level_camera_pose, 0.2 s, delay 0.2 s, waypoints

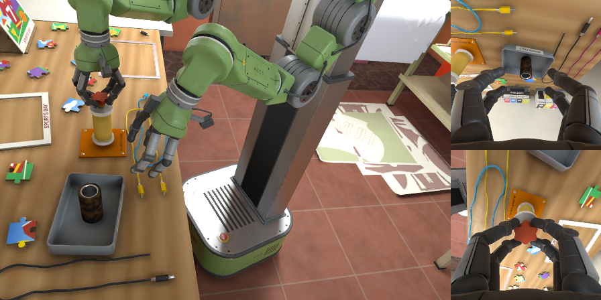R -210 548 701, 0 100 0, -86 0 -51, 17, tips 19 -17 145, 18 16 145, -18 14 144, -18 -15 144. L -73 512 494, -41 91 -11, 27 0 -96, 69, tips 19 43 146, 18 -42 146, -18 -42 146, -18 43 146. Base. Camera 706, 13 68 72, 98 -18 0
R447637425500600500414500449017t500500500i500500500m500500500r500500500 L482628373459591489527500404069t500500500i500500500m500500500r500500500 B500500500

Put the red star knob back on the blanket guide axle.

R447637425500600500408500461002t499515493i500476488m500479490r500522489 L482628373459591489526500404068 B500499500
